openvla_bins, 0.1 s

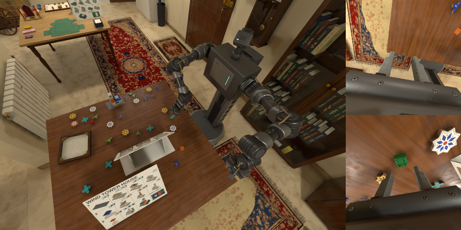R -8 -2 1306, -38 49 78, -6 83 -55, 49. L 327 314 815, -5 55 84, -47 -75 46, 41. Base. Camera 1156, 5 -55 -83

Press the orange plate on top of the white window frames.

128 128 128 128 128 128 113 128 127 128 128 128 128 95 128 128 128
